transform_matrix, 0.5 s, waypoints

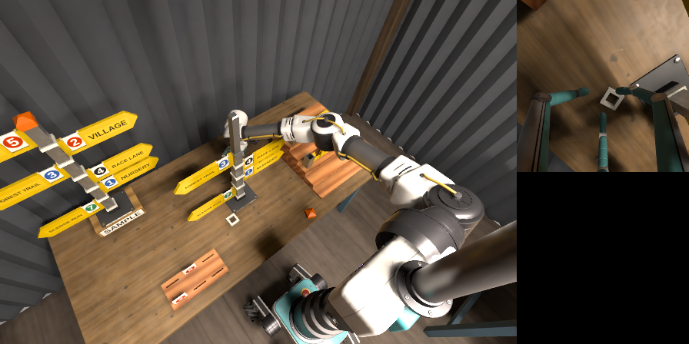R 713 -103 44, 0 0 -100, -42 91 0, 59, tips 0 -36 200, 31 18 200, -31 18 200. Base. Camera 102 274 1104, 41 -34 -84, -60 -80 3
matrix: -0.905 -0.425 0.000 0.713 -0.425 0.905 0.001 -0.103 -0.001 0.001 -1.000 0.044; gripper: 0.059; thumb: 0.000 -0.036 0.200; index: 0.031 0.018 0.200; middle: -0.031 0.018 0.200
base: 0.000 0.000 0.000

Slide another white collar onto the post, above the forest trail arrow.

matrix: -0.905 -0.425 0.000 0.712 -0.425 0.905 0.001 -0.104 -0.001 0.001 -1.000 0.026; thumb: 0.000 -0.035 0.200; index: 0.030 0.017 0.200; middle: -0.031 0.017 0.200
